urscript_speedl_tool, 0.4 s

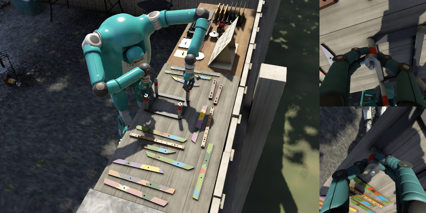R -124 1298 1459, -3 100 0, 88 3 47, 13, tips 0 -16 145, 12 13 146, -12 15 145. L 163 1296 1543, -2 100 -3, -61 -4 -79, 13, tips 0 15 144, 12 -15 146, -12 -16 146. Base. Camera 2134, -2 69 73, 100 2 0

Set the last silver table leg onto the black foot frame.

speedl(in_tool([0.003, 0.003, 0.000, 0.00, 0.00, 2.05]), a=5) # right
rq_move(255) # right
set_thumb([0.000, 0.000, 0.000]) # right
set_index([0.000, 0.003, 0.001]) # right
set_middle([0.000, 0.000, 0.000]) # right
speedl(in_tool([-0.004, -0.001, 0.001, 0.00, 0.01, 2.06]), a=5) # left
rq_move(255) # left
set_thumb([0.000, 0.000, 0.000]) # left
set_index([0.000, 0.000, 0.000]) # left
set_middle([0.000, 0.000, 0.000]) # left
set_base([0.000, 0.000, 0.000])
